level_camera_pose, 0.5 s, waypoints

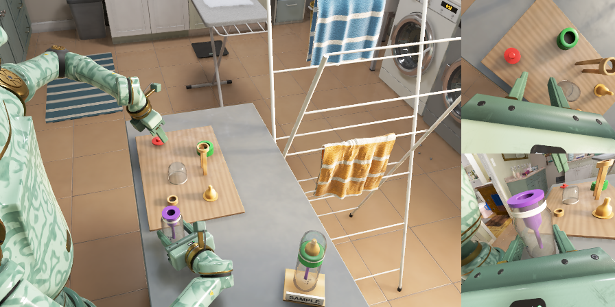R -143 852 691, -58 22 79, 81 0 59, 56. L -215 790 1016, 28 93 26, 71 -2 -70, 42. Base. Camera 899, 1 65 76, 100 -1 0
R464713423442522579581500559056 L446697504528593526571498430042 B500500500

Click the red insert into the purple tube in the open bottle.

R464713423443523579581500559047 L441705525520589542590500457042
